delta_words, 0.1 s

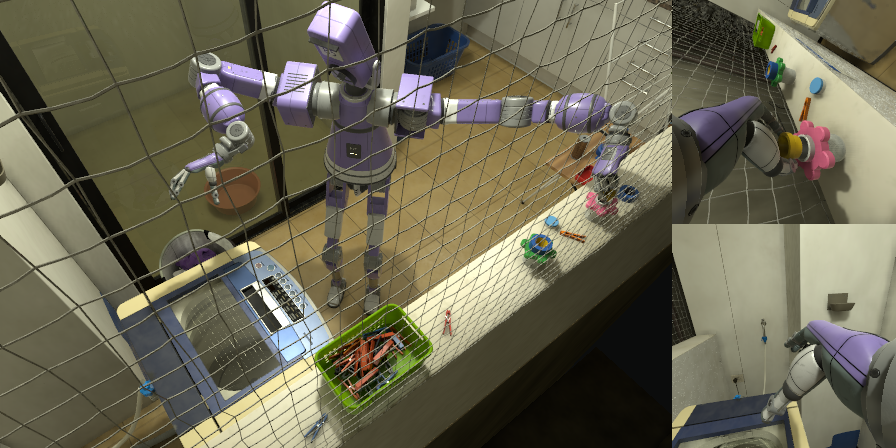R -422 1010 890, -17 68 -72, -91 -39 -15, 96, tips 15 -12 123, 21 106 124, 4 106 125, -13 107 122. L 771 1057 928, 36 84 -42, 76 -1 64, 24, tips 15 -20 124, 15 -72 125, 6 -45 63, -10 -43 56. Base. Camera 2300, -2 79 62, 100 2 0

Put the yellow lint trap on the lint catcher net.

R right 0 L right 1 down 3 away 1 close 15t501485497i502514497m500500500r500500500 B500500500
